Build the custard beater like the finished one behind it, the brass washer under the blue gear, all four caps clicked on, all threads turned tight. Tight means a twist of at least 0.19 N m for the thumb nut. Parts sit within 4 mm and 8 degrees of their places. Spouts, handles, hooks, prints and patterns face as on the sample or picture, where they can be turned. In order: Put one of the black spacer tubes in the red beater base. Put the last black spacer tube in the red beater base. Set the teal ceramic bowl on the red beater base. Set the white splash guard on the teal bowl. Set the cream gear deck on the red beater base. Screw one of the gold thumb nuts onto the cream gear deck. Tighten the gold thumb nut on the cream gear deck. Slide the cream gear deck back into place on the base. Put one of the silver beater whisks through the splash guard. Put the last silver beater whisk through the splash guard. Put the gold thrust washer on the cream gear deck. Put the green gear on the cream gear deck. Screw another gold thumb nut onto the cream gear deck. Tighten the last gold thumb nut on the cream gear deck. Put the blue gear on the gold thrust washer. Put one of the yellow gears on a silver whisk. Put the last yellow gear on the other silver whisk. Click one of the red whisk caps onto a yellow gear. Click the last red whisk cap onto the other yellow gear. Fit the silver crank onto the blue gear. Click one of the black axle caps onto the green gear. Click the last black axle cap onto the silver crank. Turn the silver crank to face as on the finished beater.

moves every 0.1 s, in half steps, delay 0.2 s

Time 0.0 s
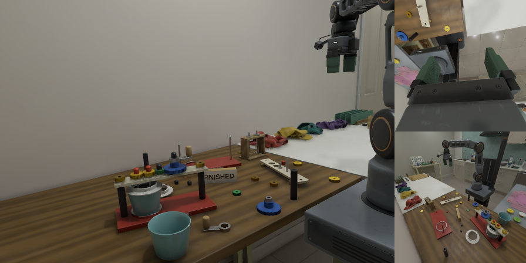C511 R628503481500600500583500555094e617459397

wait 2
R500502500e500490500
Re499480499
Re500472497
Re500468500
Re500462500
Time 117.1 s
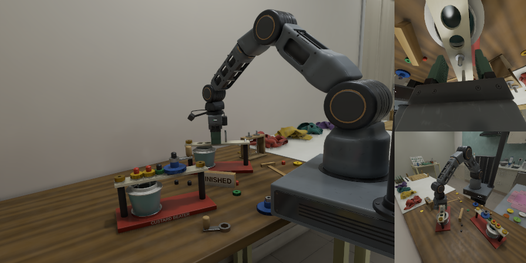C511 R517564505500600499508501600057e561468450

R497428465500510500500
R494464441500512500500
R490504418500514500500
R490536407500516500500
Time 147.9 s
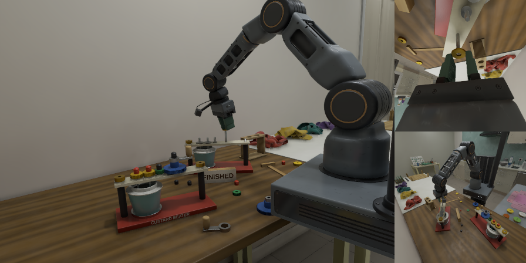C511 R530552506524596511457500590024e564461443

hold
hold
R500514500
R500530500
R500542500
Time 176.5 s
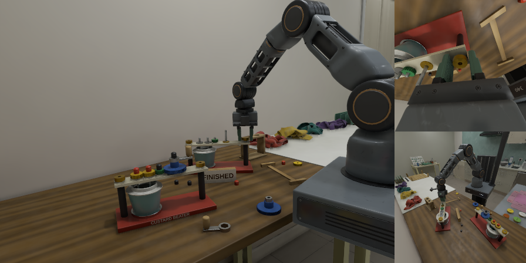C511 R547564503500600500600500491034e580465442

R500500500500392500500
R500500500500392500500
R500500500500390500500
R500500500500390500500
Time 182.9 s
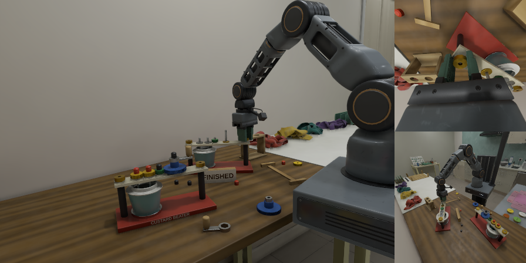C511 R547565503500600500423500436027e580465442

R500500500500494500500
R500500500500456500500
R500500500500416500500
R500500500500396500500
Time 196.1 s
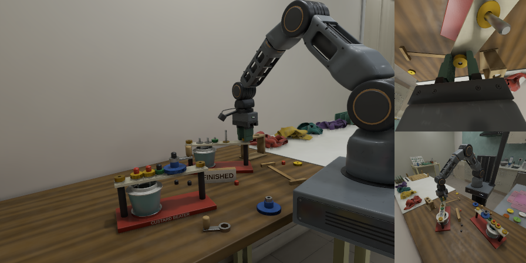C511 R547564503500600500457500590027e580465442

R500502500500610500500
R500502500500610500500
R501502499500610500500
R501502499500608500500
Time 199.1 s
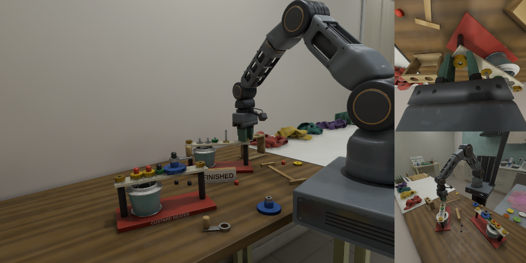C511 R547565503500600500423500436027e580465442

hold
R500500500500496500500
R499500501500462500500
R499500501500420500500
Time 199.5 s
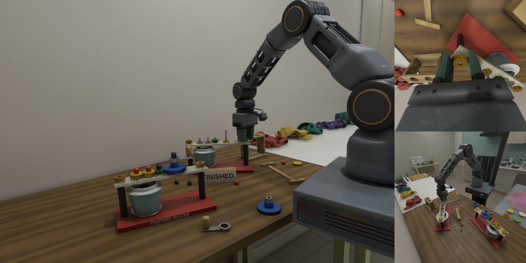C511 R547565503500600500423500436034e580465442

R499500501500394500500
R500500500500386500500
R500500500500384500500
R500500500500386500500
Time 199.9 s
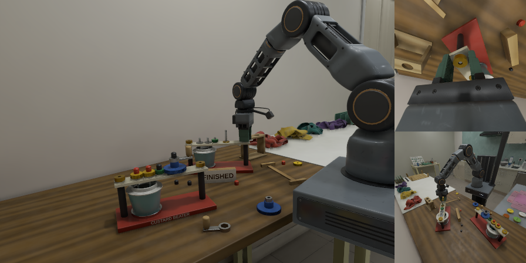C511 R547565503500600500471500404034e580465442

R500500500500386500500
R500500500500386500500
R500500500500386500500
R500500500500386500500
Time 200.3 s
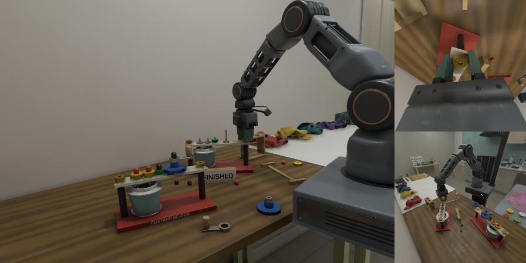C511 R547565503500600500552500414034e580465442

R500500500500386500500
R500500500500386500500
R500500500500388500500
R500500500500386500500
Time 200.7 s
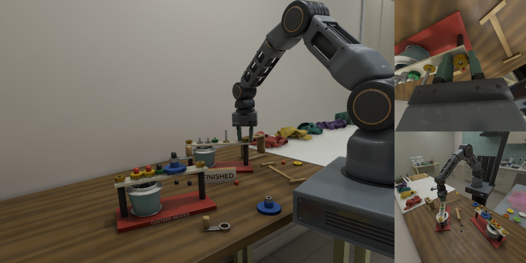C511 R547565503500600500598500480034e580465443

R500500500500386500500
R500500500501390499500
R500500500501422499500
R500500500500466500500
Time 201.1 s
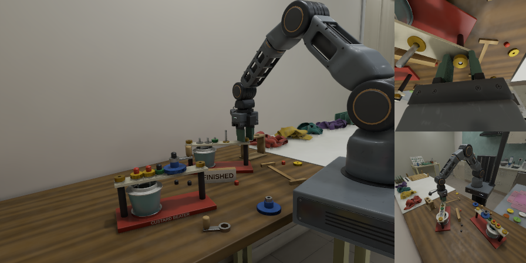C511 R547565503500600500581500558034e580465443

hold
R500500500500500500484
hold
hold
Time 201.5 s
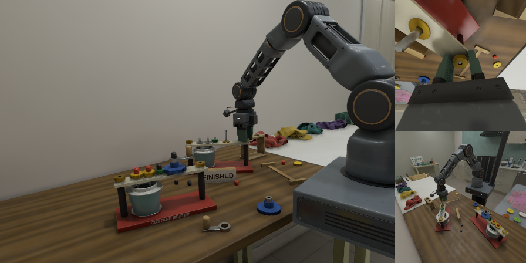C511 R547565503500600500564500577034e580465443

hold
hold
hold
hold
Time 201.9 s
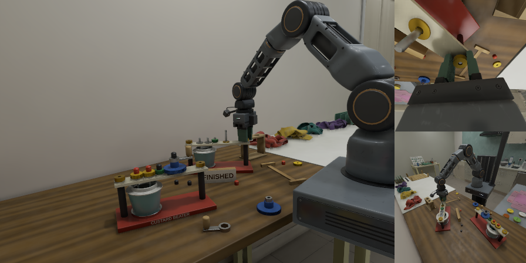C511 R547565503500600500564500577027e580465442

hold
R500500500500548500500
R500500500500594500500
R500500500500612500500
R500500500500490500500
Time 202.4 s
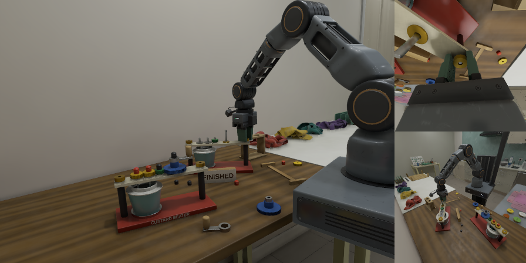C511 R547565503500600500580500561027e580465442

hold
hold
R500500500500498500500
hold
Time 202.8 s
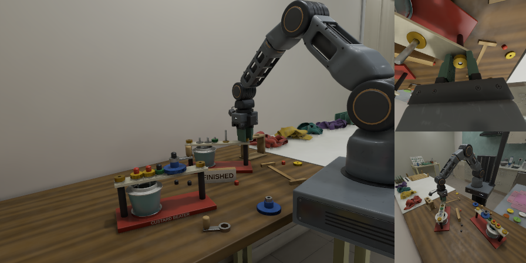C511 R547565503500600500583500555027e580465442

R500500500500500500500
R500500500500506500500
R500500500500514500500
R500500500500516500500
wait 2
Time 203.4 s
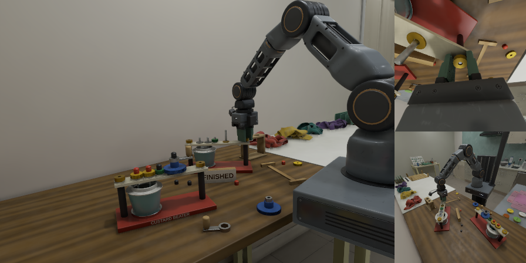C511 R547565503500600500585500553027e580465443

R500500500500512500500
R500500500500520500500
hold
R501500501500508500500
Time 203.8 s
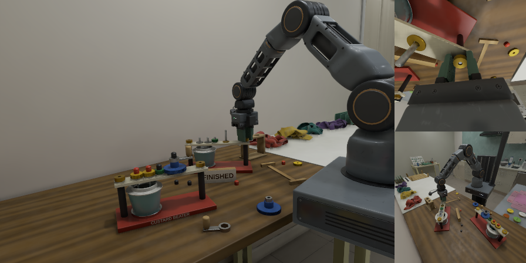C511 R546565503500600500588500548027e580465442

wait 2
R501500501500504500510
R500500500500504500509
hold
R500500500500502500500
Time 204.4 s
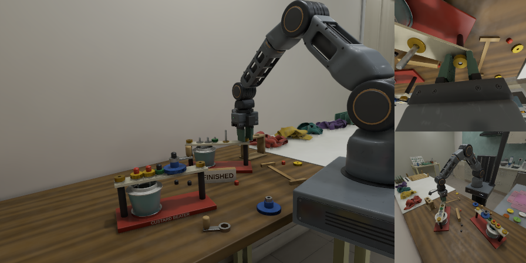C511 R547565503500600500591500542027e580465442

hold
hold
hold
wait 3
R500488500500498500500
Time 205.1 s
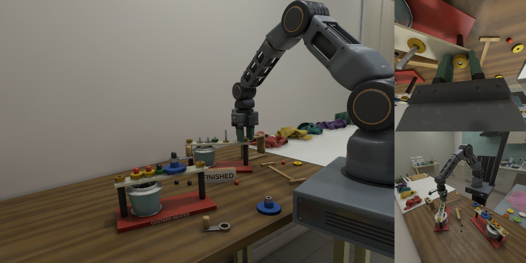C511 R547565503500600500591500542036e580465442

R500466497500494500500
R500452479501486499504
R500456452500474497500
R501470431500464497500
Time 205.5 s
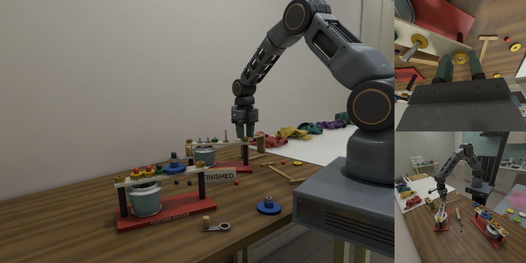C511 R547560502500600500590500544036e580464441

R502484421501460496500
R501494415501462496500
R500502414498462496500
R501506415498462496500
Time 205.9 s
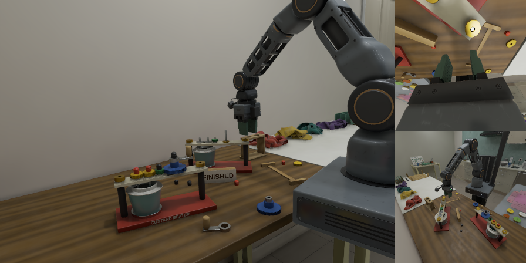C511 R547555488503600501575497566040e583456431

R503510416498460496500
R501512415498460496500
R500514416498462496500
R500516416500462494500
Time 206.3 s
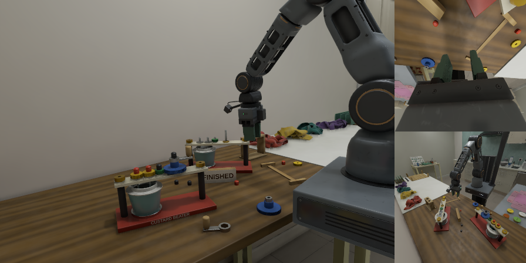C511 R548556469505600502553496584040e585450420

R501518418497462494500
R501522418497462494500
R500524419497462494500
R500526416497460494500
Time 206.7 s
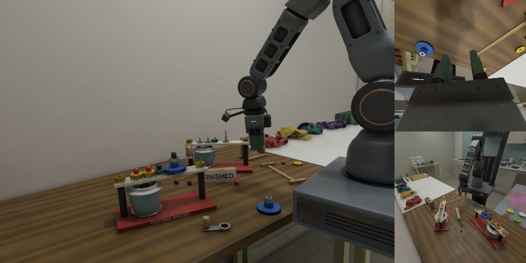C511 R548560452508600503528495596040e587448412

R500528419496462496500
R502532421496462496500
R502534423496462496500
R501542428496462496500
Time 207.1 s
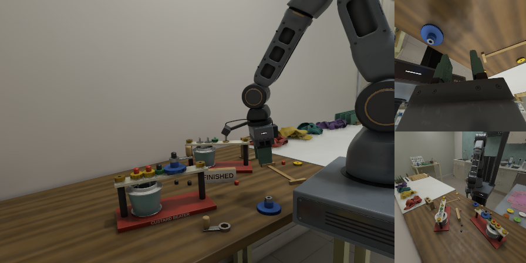C511 R549566435511599504499496600040e586447407

R501550433496462496500
R500552449496468496500
R499548472497478497500
R501536490497488500500
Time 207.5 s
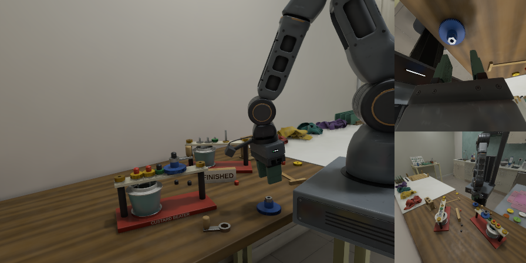C511 R549575420513599505472499596040e579448405

R500518497
hold
R500498500500500500500
hold
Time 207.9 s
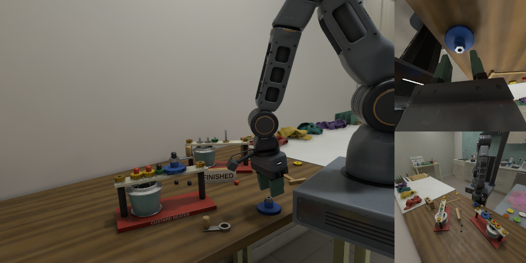C511 R549581417513599505464500593040e571452406

R499512501
R497532500
R497546500
R497544500
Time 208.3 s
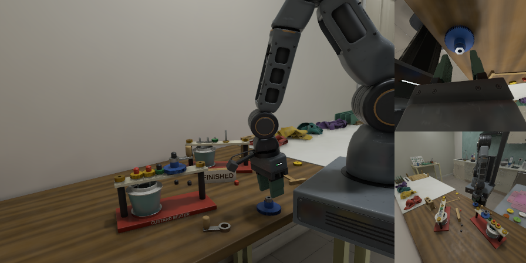C511 R549583417513599505464500593040e570452406

R500532500
hold
hold
hold
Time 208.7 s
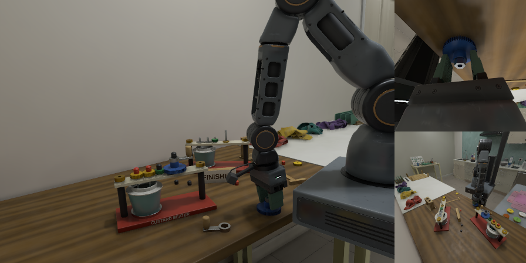C511 R549591417513599504464501593040e561458409

R500500500500500500477
hold
hold
hold
hold
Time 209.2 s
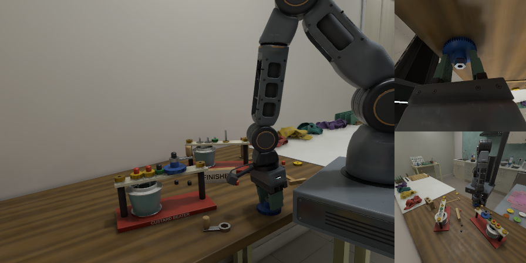C511 R549591417513599505464500593035e561458409

hold
hold
R500500500500502500492
hold
R500500500500500500500
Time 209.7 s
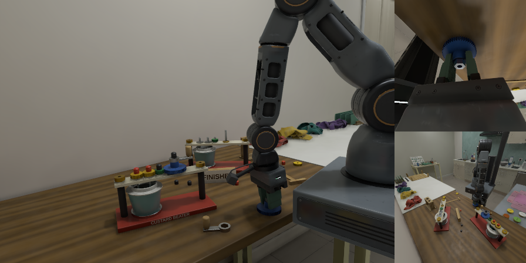C511 R549591417513599505464500593024e561458409

hold
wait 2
R500478506
R498454514500502500500
R493436537500506500500
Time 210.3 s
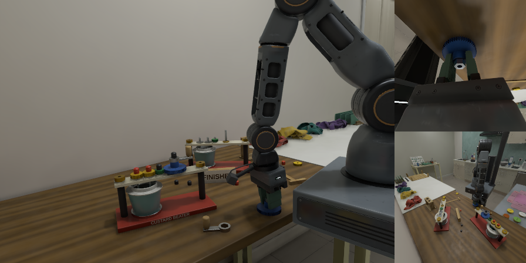C511 R549590417513599504465501594024e561458409

R487430559501508499500
R483430576501510499500
R483432582500510500500
R483438587500508500500
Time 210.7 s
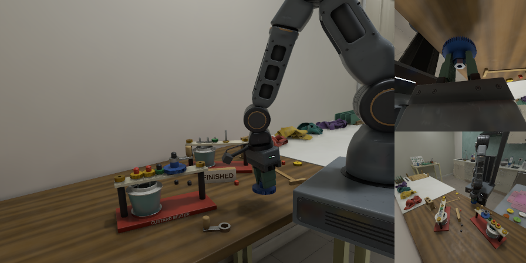C511 R547577426514599504469500595024e573452409

R481442590500508500500
R481448590501510499500
R482448592503510500500
R481450593503508500500
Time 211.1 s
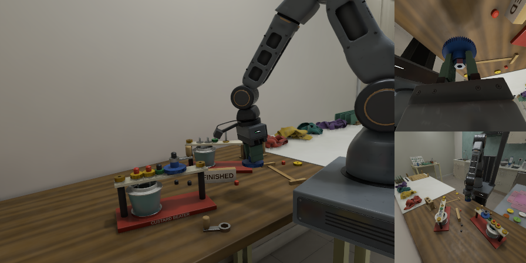C511 R542564445514599502475501597024e580449412

R481452596500508500500
R481456596500510500500
R479458597500510500500
R479460597501508499500
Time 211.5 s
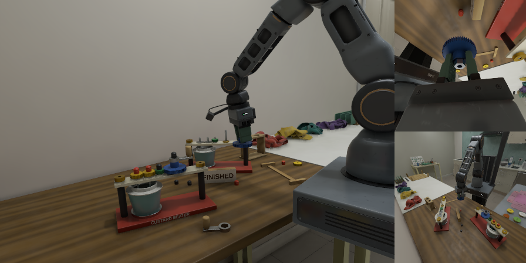C511 R538554464514599502482501598024e580451417

R480464600501508499500
R480468600501510501500
R480474600501510501500
R481488593500508500500
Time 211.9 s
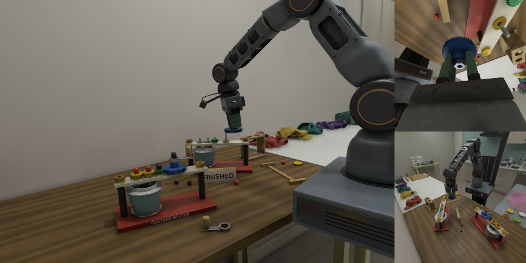C511 R533545485515599501488501599024e577456427

R482502583500506500500
R487518556501506501500
R496528526
R499522507
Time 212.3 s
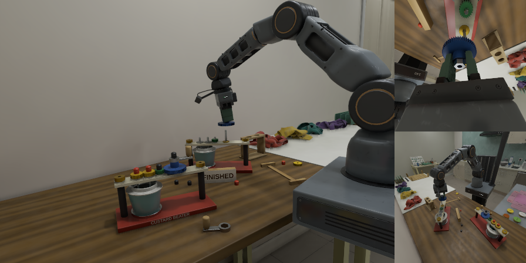C511 R529544504515599500494501600024e572466439

hold
hold
hold
hold
hold
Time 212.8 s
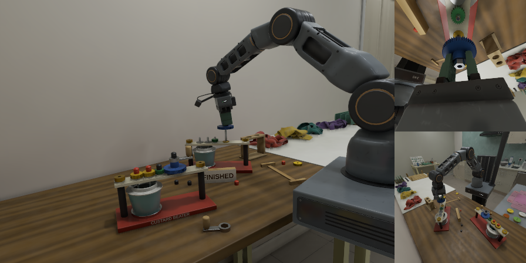C511 R529547506514599500495500600024e570470442

R499502499
R499506499500498497500
R500510500
R500512500
R501512499
R500510500
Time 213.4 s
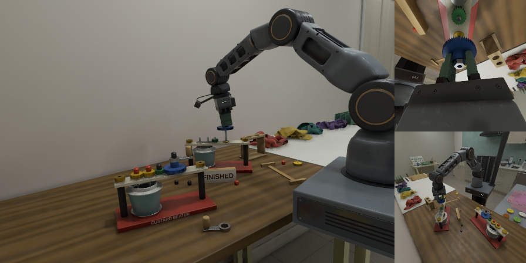C511 R529549506515599500494500600024e570470442

hold
hold
hold
R500522500
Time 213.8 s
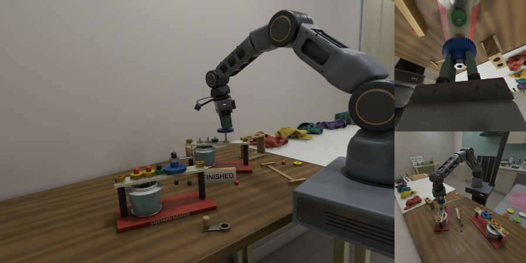C511 R529551506515599500494501600024e569471442

R500544500
R500552500
R500542500
R500522500
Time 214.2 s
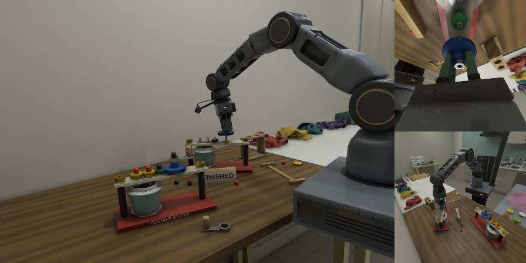C511 R529555506515599500494500600024e569472443

R500508500
hold
hold
R500500500500500500510
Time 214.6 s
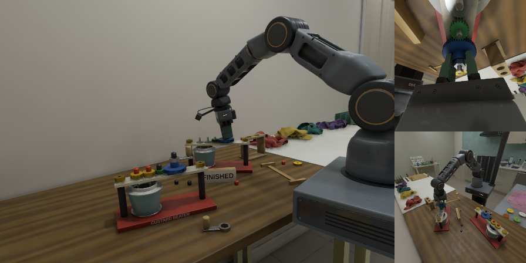C511 R529561506515599500494500600024e568474445

R500500500500500500508
hold
hold
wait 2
R500486500
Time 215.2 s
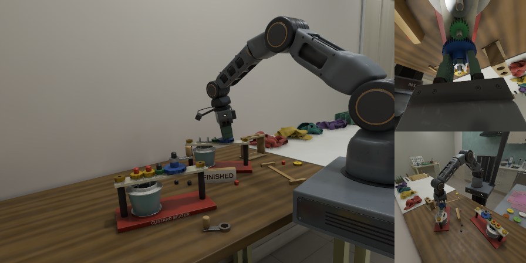C511 R529561506515599500494500600032e568474445

R500462500
R506442500501500501515
R517436499
R542450498500504503500
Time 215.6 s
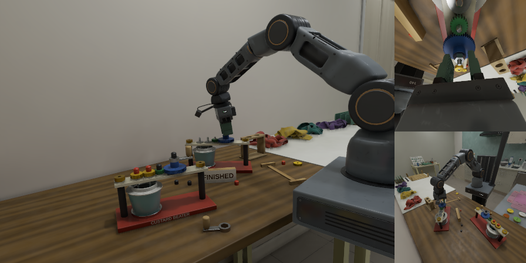C511 R529556506515599501494500600032e568473444

R575480498499506504500
R599508498500506506500
R607526497500506506500
R605534498500506506500
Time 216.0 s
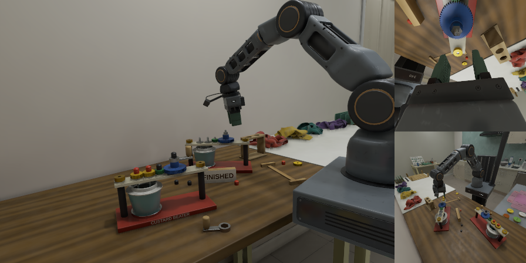C511 R540548505512599501497500600047e575465440

R602542498500506506500
R599546498500506506500
R599550498500508506500
R596552498499508504500
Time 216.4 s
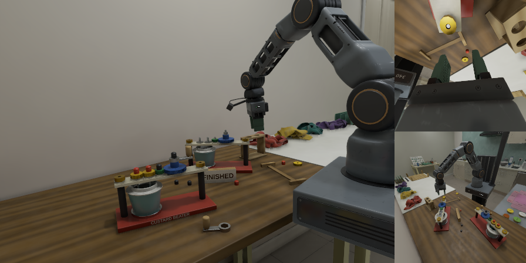C511 R562556505508600500501499600047e585460439

R595556497499506504500
R592560497500506506500
R588564498502506504500
R581570497500506503500
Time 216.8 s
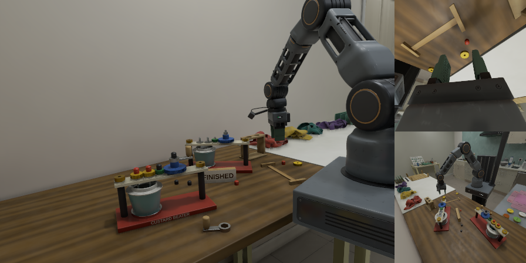C511 R582567505503600499506500600047e594461443

R568574499500506503500
R550568499500506503500
R525554499
R508534500
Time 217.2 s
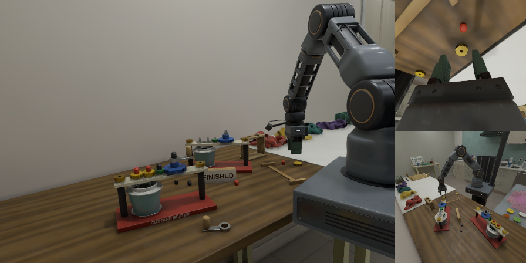C511 R598582505500600500511500599047e601466450

R500516500
hold
hold
R500512500
